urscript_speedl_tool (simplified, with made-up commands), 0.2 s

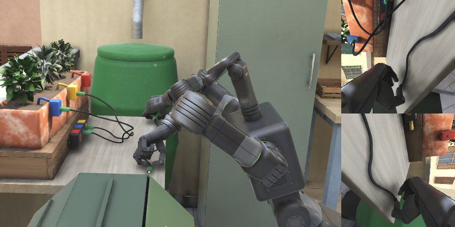R -45 587 1791, 0 77 64, -100 0 1, 7, tips 17 31 107, 18 63 108, 6 43 74, -10 40 66, -21 39 60. L -48 588 1298, -1 76 -65, 100 0 -1, 7, tips 18 -31 106, 18 -63 108, 6 -43 74, -10 -40 66, -21 -39 60. Base. Camera 600, 1 30 95, 100 -4 0

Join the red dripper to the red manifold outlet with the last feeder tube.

right: speedl(in_tool([0.027, -0.003, 0.030, 0.00, 0.00, 0.00]), a=5)
right: rq_move(243)
right: set_thumb([0.000, 0.000, 0.000])
right: set_index([0.002, -0.021, 0.001])
right: set_middle([0.000, 0.000, 0.000])
right: set_ring([0.000, 0.000, 0.000])
right: set_little([0.000, 0.000, 0.000])
left: speedl(in_tool([0.025, 0.001, 0.029, 0.00, 0.00, 0.00]), a=5)
left: rq_move(244)
left: set_thumb([0.000, 0.000, 0.000])
left: set_index([0.005, 0.015, 0.003])
left: set_middle([0.000, 0.000, 0.000])
left: set_ring([0.000, 0.000, 0.000])
left: set_little([0.000, 0.000, 0.000])
set_base([0.000, 0.000, 0.00])
